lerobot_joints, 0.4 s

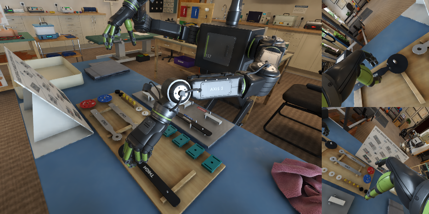R joints 100 36 -67 89 -112 96 -133, 564 -174 286, 0 0 -100, 100 0 0, 96, tips 15 -12 123, 23 106 124, 6 106 125, -10 40 66, -21 39 60. L joints 83 19 -81 45 62 -56 30, 730 187 54, 2 0 -100, -100 0 -2, 39, tips 14 -20 124, 23 -73 125, 6 -74 125, -10 -40 66, -21 -39 60. Torso joints 323. Base. Camera 905 456 440, -57 -62 -55, -76 65 4
{"right_j1.pos": 100.4, "right_j2.pos": 35.9, "right_j3.pos": -66.6, "right_j4.pos": 88.9, "right_j5.pos": -111.6, "right_j6.pos": 96.1, "right_j7.pos": -132.7, "right_grip.pos": 100, "right_thumb_x.pos": 15.0, "right_thumb_y.pos": -12.3, "right_thumb_z.pos": 123.0, "right_index_x.pos": 23.2, "right_index_y.pos": 105.5, "right_index_z.pos": 124.3, "right_middle_x.pos": 6.1, "right_middle_y.pos": 106.3, "right_middle_z.pos": 125.3, "right_ring_x.pos": -9.8, "right_ring_y.pos": 40.5, "right_ring_z.pos": 66.3, "right_little_x.pos": -21.1, "right_little_y.pos": 39.0, "right_little_z.pos": 59.9, "left_j1.pos": 83.4, "left_j2.pos": 19.5, "left_j3.pos": -80.5, "left_j4.pos": 44.6, "left_j5.pos": 62.4, "left_j6.pos": -56.2, "left_j7.pos": 30.1, "left_grip.pos": 40, "left_thumb_x.pos": 14.4, "left_thumb_y.pos": -20.0, "left_thumb_z.pos": 123.9, "left_index_x.pos": 23.2, "left_index_y.pos": -73.5, "left_index_z.pos": 125.1, "left_middle_x.pos": 6.2, "left_middle_y.pos": -73.7, "left_middle_z.pos": 124.8, "left_ring_x.pos": -9.8, "left_ring_y.pos": -40.3, "left_ring_z.pos": 65.8, "left_little_x.pos": -21.5, "left_little_y.pos": -39.2, "left_little_z.pos": 59.6, "t1.pos": 323.4, "forward.pos": 0.0, "left.pos": 0.0, "turn_left.pos": 0.0}

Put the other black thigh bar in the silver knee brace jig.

{"right_j1.pos": 100.4, "right_j2.pos": 35.9, "right_j3.pos": -66.6, "right_j4.pos": 88.8, "right_j5.pos": -111.6, "right_j6.pos": 96.1, "right_j7.pos": -132.7, "right_grip.pos": 100, "right_thumb_x.pos": 14.9, "right_thumb_y.pos": -12.0, "right_thumb_z.pos": 123.1, "right_index_x.pos": 22.6, "right_index_y.pos": 105.6, "right_index_z.pos": 124.3, "right_middle_x.pos": 5.4, "right_middle_y.pos": 106.3, "right_middle_z.pos": 125.3, "right_ring_x.pos": -9.8, "right_ring_y.pos": 40.5, "right_ring_z.pos": 66.2, "right_little_x.pos": -20.5, "right_little_y.pos": 38.3, "right_little_z.pos": 60.4, "left_j1.pos": 82.6, "left_j2.pos": 19.3, "left_j3.pos": -80.6, "left_j4.pos": 44.4, "left_j5.pos": 61.6, "left_j6.pos": -55.1, "left_j7.pos": 30.6, "left_grip.pos": 40, "left_thumb_x.pos": 14.5, "left_thumb_y.pos": -19.9, "left_thumb_z.pos": 123.9, "left_index_x.pos": 23.2, "left_index_y.pos": -73.5, "left_index_z.pos": 125.0, "left_middle_x.pos": 6.1, "left_middle_y.pos": -73.1, "left_middle_z.pos": 124.8, "left_ring_x.pos": -9.8, "left_ring_y.pos": -40.3, "left_ring_z.pos": 65.8, "left_little_x.pos": -21.3, "left_little_y.pos": -39.3, "left_little_z.pos": 59.6, "t1.pos": 323.4, "forward.pos": 0.0, "left.pos": 0.0, "turn_left.pos": 0.0}
